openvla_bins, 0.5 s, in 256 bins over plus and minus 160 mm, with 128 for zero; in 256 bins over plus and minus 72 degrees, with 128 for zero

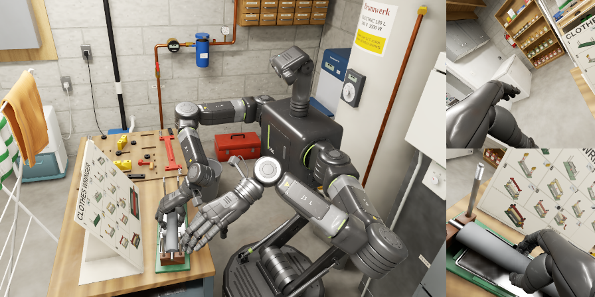R -179 266 1128, -3 86 52, -99 4 -12, 33, tips 15 22 125, 24 70 126, 6 70 125, -10 43 56, -22 41 51. L -44 219 787, -32 89 34, 77 3 64, 96, tips 15 12 123, 21 -106 124, 4 -106 125, -13 -107 122, -28 -104 102. Base. Camera 881, 3 -84 -54

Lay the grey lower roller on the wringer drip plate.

128 127 128 128 128 128 110 126 101 135 130 144 131 128 142 132 128 128 128 128 128 128 128 128 128 128 128 128 255 128 128 128 128 128 128 128 128 128 128 128 128 128 128 128 128 128 128
